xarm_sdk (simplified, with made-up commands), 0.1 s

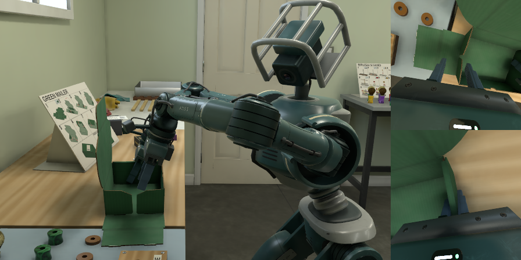R 528 -126 23, 46 0 -89, 1 -100 0, 9. L 484 131 110, 34 -5 -94, 0 -100 5, 46. Base. Camera 462 1113 481, -11 -97 -23, -99 11 2
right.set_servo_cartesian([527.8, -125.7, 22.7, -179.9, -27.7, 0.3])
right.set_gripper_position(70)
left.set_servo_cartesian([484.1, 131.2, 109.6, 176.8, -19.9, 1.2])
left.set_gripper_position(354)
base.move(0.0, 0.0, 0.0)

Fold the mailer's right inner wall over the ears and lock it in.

right.set_servo_cartesian([528.7, -145.2, 18.6, -180.1, -28.1, 0.5])
right.set_gripper_position(0)
left.set_servo_cartesian([497.1, 143.6, 105.4, 175.3, -11.8, 1.0])
